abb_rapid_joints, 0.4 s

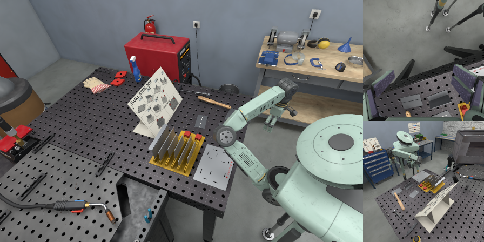R joints -14 121 53 107 46 109 67, 416 -273 173, 0 0 -100, 0 100 0, 120. Torso joints 601. Base. Camera 217 562 1001, 52 -45 -72, -71 -70 -7
MoveAbsJ [-13.7,121.5,52.9,107.5,46.1,109.5,67.3], vmax, fine, tool0;
g_MoveTo 119.9;
Set_torso [601.0];
Set_base [0.0,0.0,0.0];

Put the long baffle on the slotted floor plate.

MoveAbsJ [-13.6,121.6,52.9,107.4,46.1,109.4,67.3], vmax, fine, tool0;
Set_base [15.3,80.1,0.4];
